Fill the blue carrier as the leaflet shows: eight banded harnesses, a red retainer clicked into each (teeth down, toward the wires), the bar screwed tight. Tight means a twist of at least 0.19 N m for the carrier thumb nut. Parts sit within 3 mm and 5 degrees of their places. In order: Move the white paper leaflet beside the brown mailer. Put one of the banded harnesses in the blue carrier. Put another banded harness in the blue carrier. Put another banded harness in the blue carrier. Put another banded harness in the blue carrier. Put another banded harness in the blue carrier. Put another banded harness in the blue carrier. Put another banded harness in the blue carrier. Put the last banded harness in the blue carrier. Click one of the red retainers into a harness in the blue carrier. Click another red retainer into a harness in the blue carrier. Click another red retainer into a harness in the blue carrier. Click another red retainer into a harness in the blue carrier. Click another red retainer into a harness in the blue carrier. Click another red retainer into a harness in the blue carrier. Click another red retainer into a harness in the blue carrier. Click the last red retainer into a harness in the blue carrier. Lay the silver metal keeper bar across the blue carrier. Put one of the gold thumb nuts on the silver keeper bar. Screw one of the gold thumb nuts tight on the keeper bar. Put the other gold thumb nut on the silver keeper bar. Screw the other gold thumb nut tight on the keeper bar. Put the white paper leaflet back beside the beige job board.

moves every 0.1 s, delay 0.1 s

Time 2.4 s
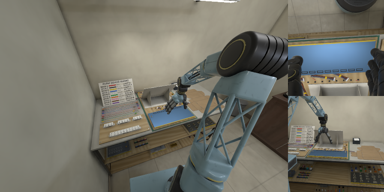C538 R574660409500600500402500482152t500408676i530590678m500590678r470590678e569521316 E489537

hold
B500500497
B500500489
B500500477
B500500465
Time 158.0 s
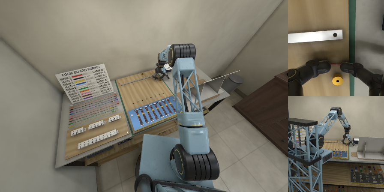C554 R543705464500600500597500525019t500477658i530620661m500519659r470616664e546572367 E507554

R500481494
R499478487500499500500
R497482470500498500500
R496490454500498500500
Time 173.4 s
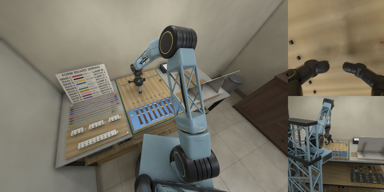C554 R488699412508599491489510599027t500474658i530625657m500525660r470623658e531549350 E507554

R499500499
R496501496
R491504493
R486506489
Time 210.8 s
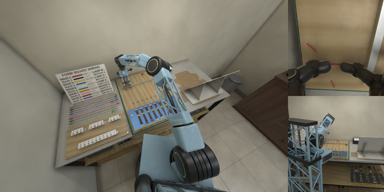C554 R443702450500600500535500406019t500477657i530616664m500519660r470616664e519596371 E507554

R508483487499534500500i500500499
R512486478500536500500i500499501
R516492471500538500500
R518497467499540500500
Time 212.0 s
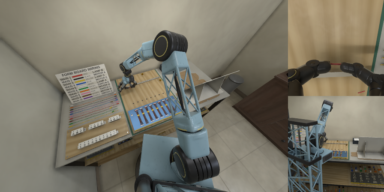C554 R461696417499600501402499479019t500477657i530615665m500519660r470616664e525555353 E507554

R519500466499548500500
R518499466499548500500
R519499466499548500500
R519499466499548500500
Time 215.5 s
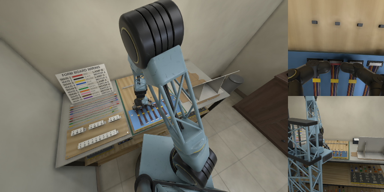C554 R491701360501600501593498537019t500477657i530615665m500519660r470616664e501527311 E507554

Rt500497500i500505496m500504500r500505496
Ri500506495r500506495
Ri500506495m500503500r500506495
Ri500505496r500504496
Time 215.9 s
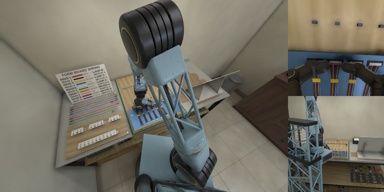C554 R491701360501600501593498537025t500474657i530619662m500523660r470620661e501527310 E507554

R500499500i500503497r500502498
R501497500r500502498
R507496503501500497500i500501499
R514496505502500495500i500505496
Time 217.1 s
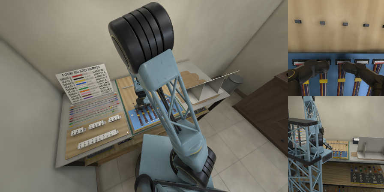C554 R498701363510599504593490536027t500474657i530623658m500524660r470625657e495528308 E507554

R501508500
R502509500t500498503
Rt500498504
Rt500497505
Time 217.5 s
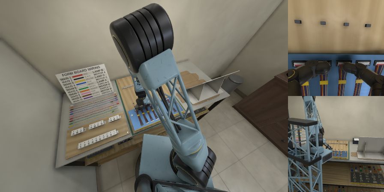C554 R498702363509600504593490536025t500476654i530624658m500524660r470625657e496529310 E507554

Rt500496506
Rt500496507m500500501
hold
Rt500495507
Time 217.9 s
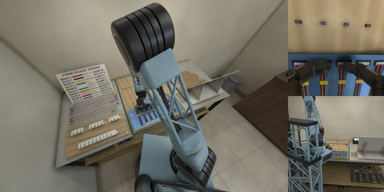C554 R498702363508600504593491536025t500476655i530624658m500524660r470625657e496529310 E507554

R502506500t500494508
R502501500
R501496500
R501493499t500494506
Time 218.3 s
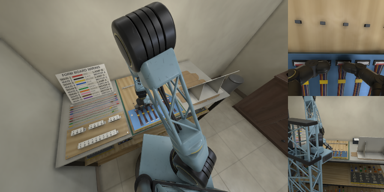C554 R498701363508600504593491536026t500475658i530624658m500524660r470625657e497528309 E507554

R495491503500498499500
R488489508499494500500t500497501
R476490517498491501500t500502496
R464494526498489502500t500504495
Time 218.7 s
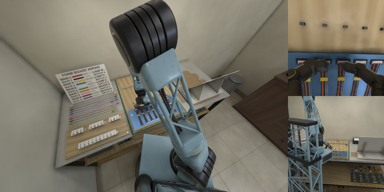C554 R496697364509600503592491539031t500470663i530624658m500524660r470625657e497527306 E507554

R456499532497488502500
R452501534497487503500t500502498
R451501534497487503500
R452500534497486503500
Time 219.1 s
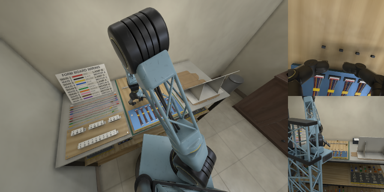C554 R480696375506600501584494554028t500473659i530624658m500524660r470625657e493532311 E507554

R452500535497486503500
R452500535497486503500
R452500535497486503500
R452501534497486503500
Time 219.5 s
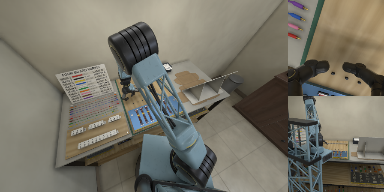C554 R461696389503600497572500569027t500474658i530624658m500524660r470625657e489541320 E507554

R452501534497486503500
R452500534497487502500
R454500533497487502500
R457502531497488502500
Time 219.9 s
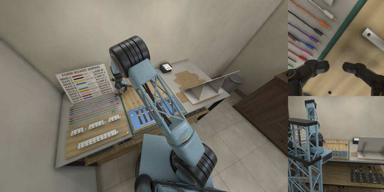C554 R441697403502600492557505582027t500474658i530624658m500524660r470625657e484554330 E507554

R467504525497489502500
R478506516498490501500
R488506508499492501500
hold
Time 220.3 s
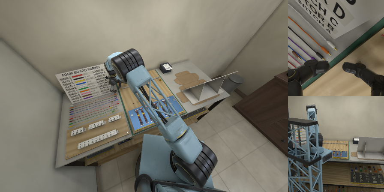C554 R427698413503599488543510590027t500474658i530624658m500524660r470625657e480568339 E507554

hold
hold
hold
R497501500
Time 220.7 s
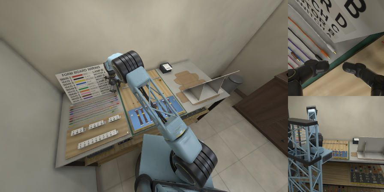C554 R426699414502599488540510591027t500474658i530624658m500524660r470625657e479570340 E507554

R493502500
R487505499
R485507498
R488509498
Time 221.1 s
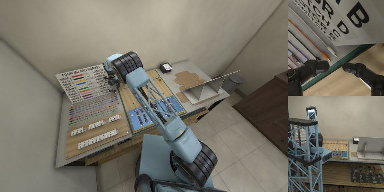C554 R423700414502599488540510591027t500474658i530624658m500524660r470625657e478572340 E507554

R495508499
R500505500
Ri500501499
Ri500499501
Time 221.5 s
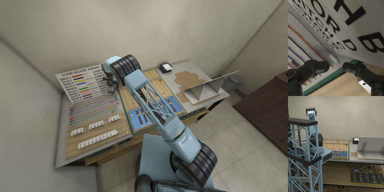C554 R420703414503599488540510591027t500474658i530624657m500524660r470625657e476575340 E507554

R500501500499500500500
Ri500499501
hold
hold
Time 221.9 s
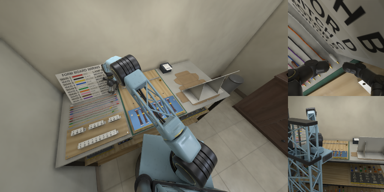C554 R420703414503599488540510591027t500474658i530624657m500524660r470625657e476575340 E507554

Ri500498501
hold
R502500499i500501498
R504500499i500500499
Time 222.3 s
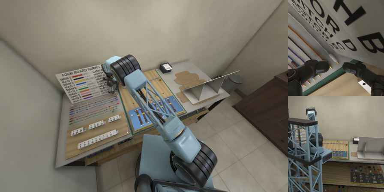C554 R420703414503599488540510591027t500474658i530624657m500524660r470625657e476575340 E507554

R508500500i500501499
R513500500i500503498
R514500499i500503497
R511499499i500498502
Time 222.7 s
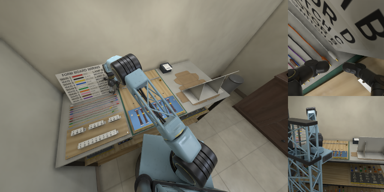C554 R423703414503599488540510591027t500474658i530626655m500524660r470625657e477574340 E507554

R506498500
R503497500
R501495500i500499501
R500493500
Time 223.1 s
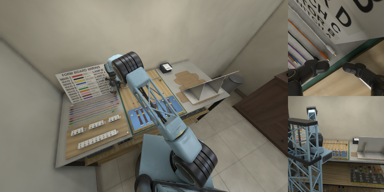C554 R426703413502599487540511591027t500474658i530625656m500524660r470625657e479572340 E507554

R500493500
R501496500
hold
hold
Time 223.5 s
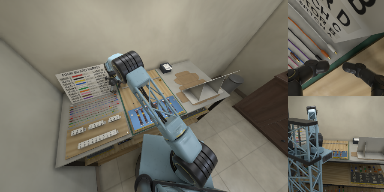C554 R426700413502599487540511591027t500474658i530625657m500524660r470625657e479570340 E507554

hold
R505499502502505500500
R510499506503511501500
R518498513505515501500
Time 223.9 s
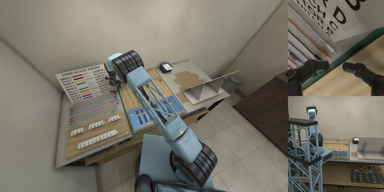C554 R428700414502599489544509590027t500474658i530625657m500524660r470625657e479570340 E507554

R524497522505516500500
R524496533505516500500
R521497542505516500500
R512499548505515499500
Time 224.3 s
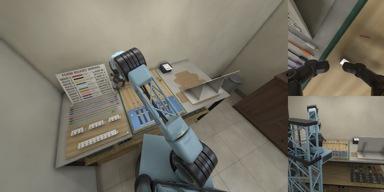C554 R436699424500600495562504578027t500474658i530625657m500524660r470625657e482567340 E507554

R501502548504512499500
R489508539503507499500
R482513527
R482514514
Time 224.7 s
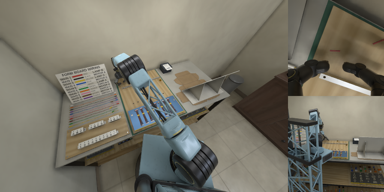C554 R435701441501600499573500568027t500474658i530625657m500524660r470625657e482579347 E507554

R489511507
R496507503
hold
hold
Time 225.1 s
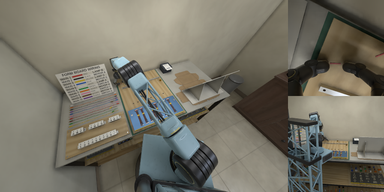C554 R431705444501600500573499569027t500474658i530625657m500524660r470625657e480589350 E507554

hold
R501501499
R502503499
R502504499
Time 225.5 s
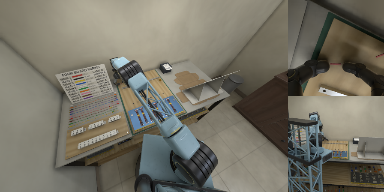C554 R431705444501600500573499569027t500474658i530625657m500524660r470625657e480589350 E507554

R501503499
R500502500
hold
hold
Rt500499500
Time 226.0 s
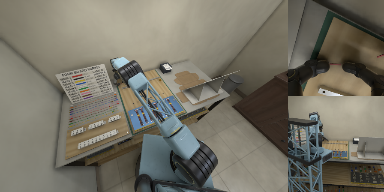C554 R432706444501600500573499569027t500474658i530625657m500524660r470625657e480589350 E507554

hold
Rt500503500m500497500
Rt500505500m500495500
hold
Rt500501500m500500501
Ri500497503m500499500r500497502
Rm500499499r500495505
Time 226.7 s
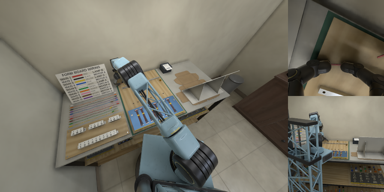C554 R432706444501600500573499569019t500478658i530625657m500520660r470625657e480589350 E507554

Ri500495504m500498500r500495505
R501501499t500501500i500494505r500494505
Ri500495504r500498501
hold
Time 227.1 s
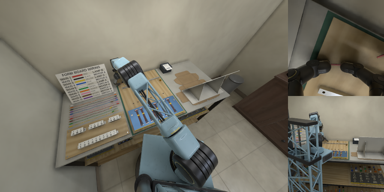C554 R432706444501600500573499569019t500477658i530620661m500519660r470620661e480589350 E507554

R500500500i500497503m500498499r500496503
R500499500
R500495500
R500491499i500501499
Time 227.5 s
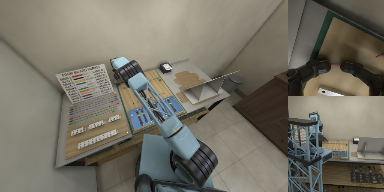C554 R432706444501600501573499569018t500477658i530618663m500519660r470618662e480589350 E507554

R502484498
R505477495500502501500
R514477488500503500500
R526485476500504500500
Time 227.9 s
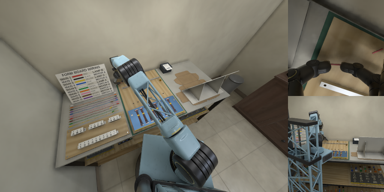C554 R433700443500600501573499568018t500477658i530616664m500519660r470616664e481584348 E507554

R536493467499504500500
R542496462500505500500
R544497460500505499500e511456477
R544499459500505499500e511460477
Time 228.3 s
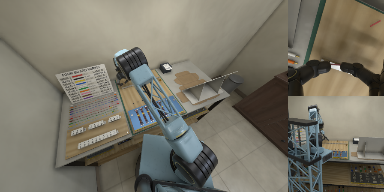C554 R445696432500600501577500564018t500477658i530616664m500519660r470616664e485565341 E507554

R545499459499505499500
R546499460499506499500
R545499460499506499500
R544499460499506499500
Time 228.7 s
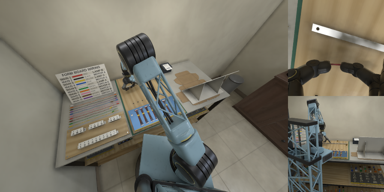C554 R463696415500600501582499558018t500477658i530616664m500519660r470616664e491549332 E507554

R544499460499506499500
R545499460499506499500
R545500459499505499500
R545500460500505499500
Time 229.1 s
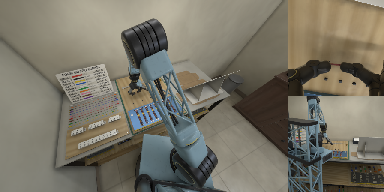C554 R481695399501600501586499550018t500477658i530616664m500519660r470616664e498538325 E507554

R544499460500505500500
R544499460499506500500
R544499461499506499500
R541500464499505499500
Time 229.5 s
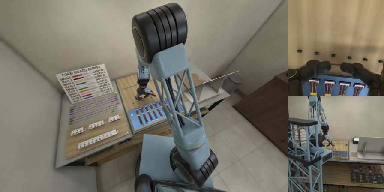C554 R499695383500600501590499544018t500477658i530616664m500519660r470616664e507529319 E507554

R534501469500504499500
R524503479499504499500
R513504487499503499500
R506504495
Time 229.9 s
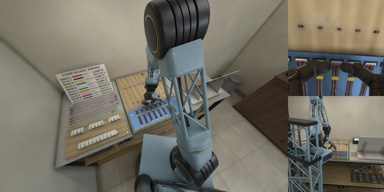C554 R512696370501600501592499538018t500477658i530616664m500519660r470616664e514524315 E507554

hold
hold
hold
R499504500
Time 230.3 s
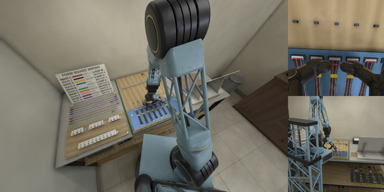C554 R514697369502600500593498537018t500477658i530616664m500519660r470616664e514524316 E507554

R499508500500501500500
R499511500
R499510500
R499507500
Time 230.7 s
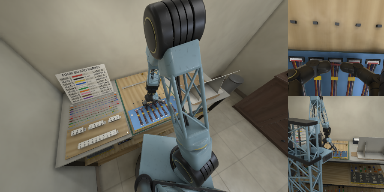C554 R514699369502600500593498536018t500477658i530616664m500519660r470616664e514526318 E507554

hold
hold
hold
Ri500502499m500499500
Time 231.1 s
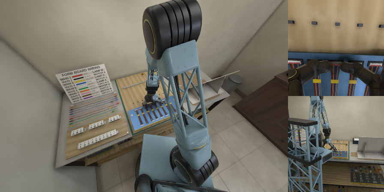C554 R513701369502600500593498536018t500477658i530616664m500519660r470616664e513527319 E507554

Rt500501500i500501500m500499500
Rt500499500m500501500
hold
Rt500498500m500502500
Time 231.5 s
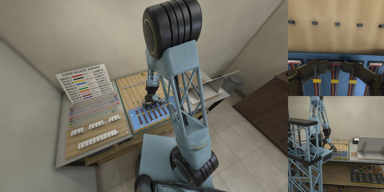C554 R513701369502600500593498536019t500477658i530617664m500519660r470616664e513527319 E507554

Rt500496500i500504497m500504500r500504497
Rt500497500i500506495m500504500r500506495
Ri500506495r500507494
Ri500505495
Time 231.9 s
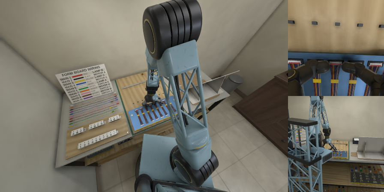C554 R513701369502600500593498536025t500474658i530619662m500523660r470619662e513527319 E507554

Rr500503497
R500499500i500503497
R500498500i500503497
R504497501501500499500i500503497
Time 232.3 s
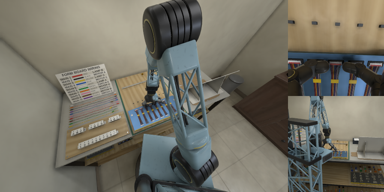C554 R513701369502600500593498536027t500474658i530620661m500524660r470624657e513527319 E507554

R511496504502500496500i500503497r500501500
R516497505502499494500i500503497
R517499506502499494500i500503497
R513501505502500496500i500506494
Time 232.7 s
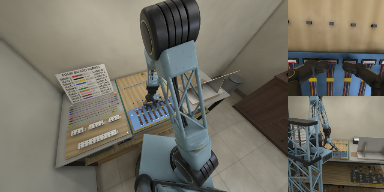C554 R517700370506600502593494536027t500473658i530618662m500524660r470625656e511526317 E507554

R506502503
R501504500
R500505500
R500506500
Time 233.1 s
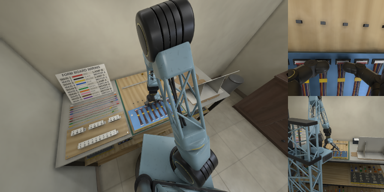C554 R520700371509599504593490536027t500474658i530619662m500524660r470625657e509527318 E507554

R501508500
R501509500
R501510500t500498503
R502510500t500497505
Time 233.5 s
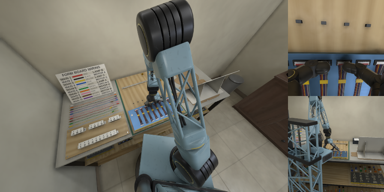C554 R520702371509600504593491536025t500476655i530619662m500524660r470625657e509528319 E507554

hold
Rt500496506
Rt500495507
Rt500494507m500501501
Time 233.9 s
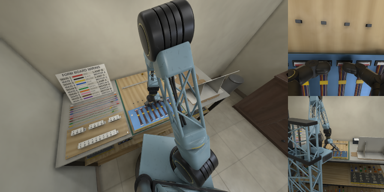C554 R520702372508600504593491536024t500476654i530619662m500523659r470625657e510528320 E507554

R502507500t500494508
R502503500t500493508
R502499500t500493508m500501501
R501495500t500493507
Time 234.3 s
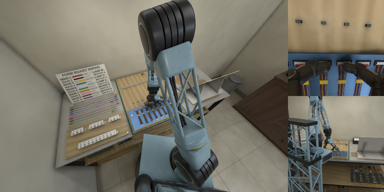C554 R520701371508600504593491536025t500476657i530619662m500524660r470625657e510528319 E507554

R499492501500498498500t500493506
R495490508500491499500t500495503
R490489517499482500500t500499499
R484492530498476501500t500504495m500500499
